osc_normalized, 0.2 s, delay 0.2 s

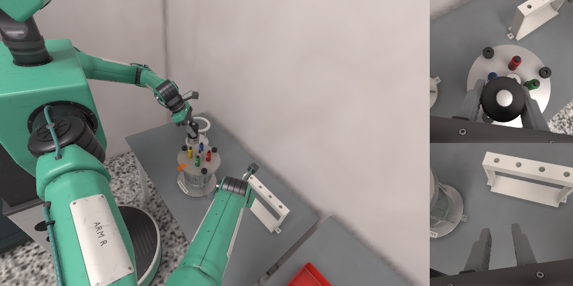R 494 -405 273, 50 28 -82, 49 -87 0, 28. L 497 -62 317, 43 -37 -82, -66 -75 0, 45. Base. Camera 132 -666 895, 47 57 -67, 83 -54 12

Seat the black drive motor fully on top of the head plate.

[0.000, -0.002, 0.000, 0.000, 0.000, 0.000, 0.50, 0.017, -0.072, -0.080, 0.000, 0.000, 0.000, 0.42, 0.000, 0.000, 0.000]
